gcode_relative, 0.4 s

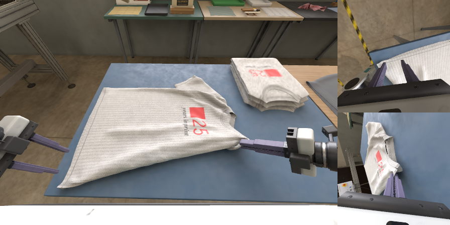R 335 -270 49, 43 65 -63, -49 -42 -77, 3. L 275 349 67, 6 -19 -98, 99 -11 8, 53. Base. Head 0 53. Camera 145 0 484, 61 0 -80, 0 -100 0

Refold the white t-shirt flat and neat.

T1 G91 G1 X0.0 Y0.0 Z0.0 A0.0 B0.0 C0.0 S4.9
T2 G91 G1 X25.4 Y-8.3 Z-8.5 A7.3 B2.8 C4.5 S53.1
